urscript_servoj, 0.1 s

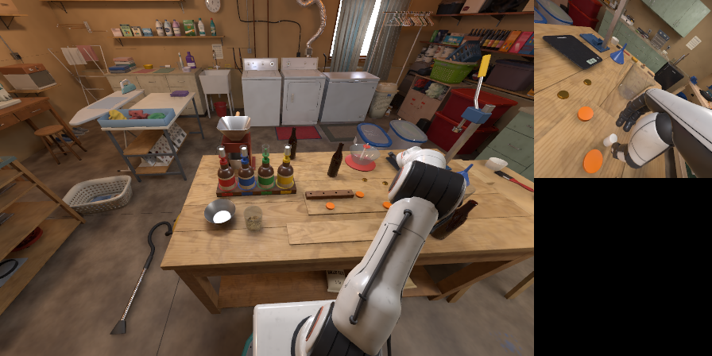R joints 41 44 72 -52 51 56, 585 -570 89, 1 0 -100, 5 -100 0, 35, tips 21 38 177, 34 95 178, 9 95 178, -14 57 93, -31 55 85. Torso joints 573. Base. Camera 26 150 748, 75 -4 -66, -5 -100 0
servoj([0.7239, 0.7619, 1.2545, -0.9042, 0.8826, 0.9824])
rq_move(189)
set_thumb([0.021, 0.038, 0.177])
set_index([0.034, 0.095, 0.178])
set_middle([0.009, 0.095, 0.178])
set_ring([-0.014, 0.057, 0.093])
set_little([-0.031, 0.055, 0.085])
set_torso([0.573])
set_base([0.000, 0.000, 0.0000])

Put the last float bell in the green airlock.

servoj([0.7226, 0.7609, 1.2571, -0.9064, 0.8809, 0.9864])
set_thumb([0.021, 0.039, 0.177])
set_little([-0.030, 0.055, 0.085])
set_base([0.000, 0.000, 0.0001])
